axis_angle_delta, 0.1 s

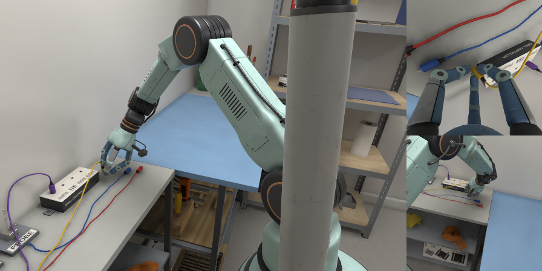R 573 -41 42, 23 42 -88, 42 77 48, 16, tips 0 -17 146, 14 7 149, -13 8 149. Base. Camera -88 482 556, 46 -78 -42, -84 -54 7

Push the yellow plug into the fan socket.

position: 0.4 0.6 -0.3; rotation: -0.89 0.46 0.01 3.5; gripper: 0.1; index: -0.5 0.0 -0.2; middle: 0.5 -0.1 -0.2
